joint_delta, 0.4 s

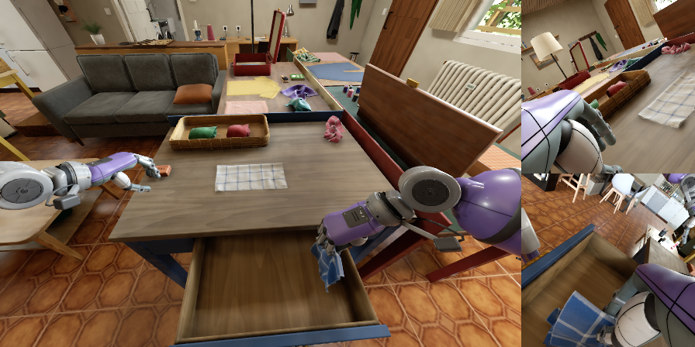R joints 77 80 -66 130 101 -54 -51, 330 -190 849, 0 0 -100, 0 100 0, 0, tips 15 40 124, 21 52 125, 5 51 125, -13 47 122. L joints 113 81 -101 111 87 -17 4, 535 271 907, 25 -27 -93, -85 39 -34, 26, tips 15 -26 124, 21 -67 126, 4 -68 125, -13 -68 122. Torso joints 383. Base. Head -5 45. Camera 182 -7 1265, 70 -6 -71, -9 -100 0

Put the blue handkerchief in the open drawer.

R454509481452508535416500t503522491i499487494m500495497r500501500 L500500500500499500501501t501501500m500499500r500500500 B500500500 E500501
